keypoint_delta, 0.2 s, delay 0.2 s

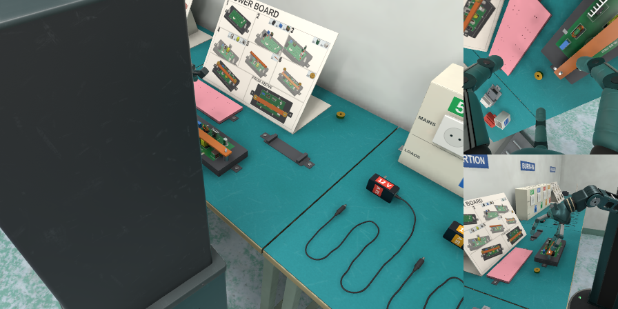R -155 630 861, 11 90 42, -57 40 -72, 114, tips 0 -67 153, 56 32 153, -56 32 153. Base. Camera 754, -1 71 71, 100 2 0

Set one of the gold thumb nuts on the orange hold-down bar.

R473504599453566419502478429t500511500i485491500m515491500 B500500500
